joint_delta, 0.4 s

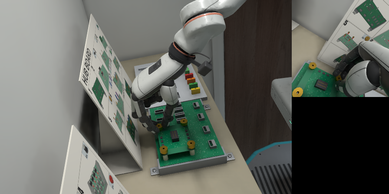R joints -26 3 114 -37 38 36, 588 221 59, -1 1 -100, 100 1 -1, 7, tips 14 53 176, 34 79 178, 9 82 178, -14 59 81, -31 59 73. Torso joints 393. Camera 529 809 561, 11 -82 -57, -99 -2 -17

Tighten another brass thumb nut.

R488506493453527561493t516525491i497489496m499488494r499503498l500500500
